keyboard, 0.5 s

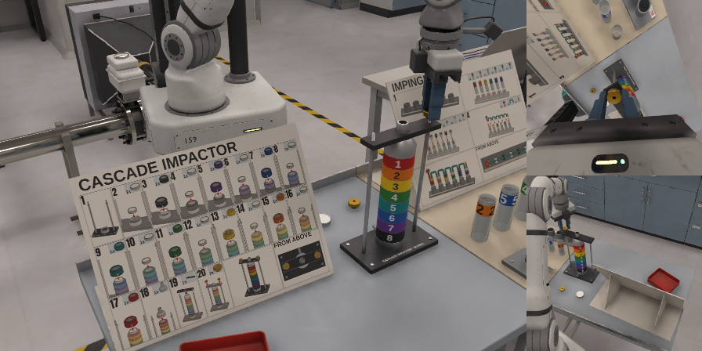R 299 393 896, 1 100 0, 5 0 -100, 27. Base. Camera 683, -2 51 86, 100 3 0

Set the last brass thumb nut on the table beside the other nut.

> a22 r23 w37 e4 x27
